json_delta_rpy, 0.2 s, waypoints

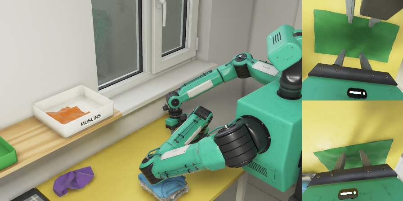R 604 -56 816, -21 1 -98, 0 -100 -1, 46. L 503 -49 816, 21 1 -98, 0 -100 -1, 46. Base. Camera -458 1077 1907, 65 -58 -49, -67 -75 0

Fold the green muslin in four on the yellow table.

{"right": {"position": {"x": 1.2, "y": -1.1, "z": -11.0}}, "left": {"position": {"x": 2.3, "y": -1.9, "z": -10.9}}, "base": {"forward": -0.1, "left": 0.0, "turn_left": 0.0}}
